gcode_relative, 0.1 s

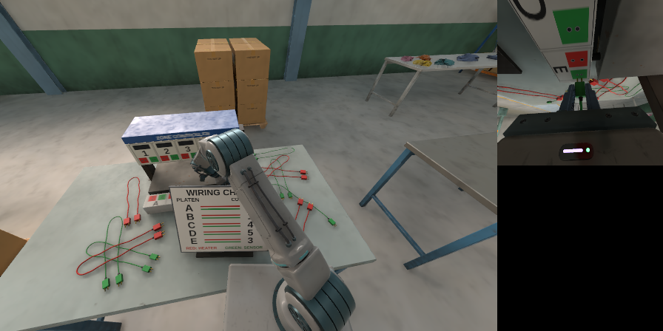R 550 225 101, 12 -63 -77, 98 18 0, 19. Base. Camera 5 151 765, 71 1 -70, 1 -100 0

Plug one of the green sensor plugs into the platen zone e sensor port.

G91 G1 X2.0 Y0.0 Z-1.0 A0.5 B0.0 C0.0 S0.4
